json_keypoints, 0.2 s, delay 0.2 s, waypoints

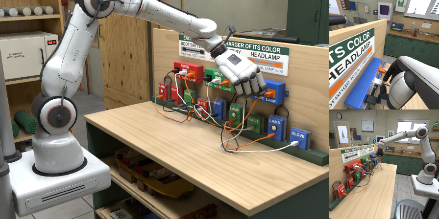R 735 -189 194, 45 3 -89, -4 -100 -5, 4, tips 25 48 155, 25 85 157, 9 62 104, -14 57 93, -31 56 85. Base. Camera -312 -1111 570, 55 78 -30, 81 -58 -2
{"arm": {"points": [681.4, -192.4, 301.6, 735.7, -176.5, 195.1, 734.8, -200.8, 193.8], "thumb": [24.5, 47.6, 155.2], "index": [25.2, 84.7, 156.9], "middle": [9.1, 61.8, 103.7], "ring": [-14.2, 57.0, 93.3], "little": [-30.5, 55.9, 84.9]}, "base": [0.0, 0.0, 0.000]}

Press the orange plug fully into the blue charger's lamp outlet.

{"arm": {"points": [677.7, -192.6, 311.5, 732.1, -177.3, 205.0, 731.1, -200.6, 203.7], "thumb": [24.9, 47.9, 155.0], "index": [24.6, 84.6, 156.4], "middle": [9.1, 62.0, 104.9], "ring": [-14.2, 57.1, 93.4], "little": [-30.2, 55.9, 84.9]}, "base": [0.0, -0.3, 0.000]}
